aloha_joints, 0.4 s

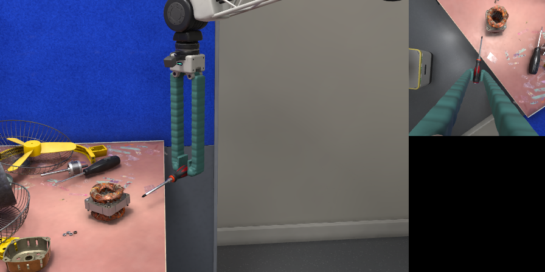R joints -6 42 67 4 73 95, 1046 133 818, -4 6 -100, 100 0 -4, 27. Torso joints 232. Camera 246 1014 1363, 60 -71 -36, -77 -64 0
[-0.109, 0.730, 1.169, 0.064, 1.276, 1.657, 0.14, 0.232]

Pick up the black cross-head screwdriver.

[-0.084, 0.583, 1.463, 0.009, 1.107, 2.262, 0.01, 0.232]
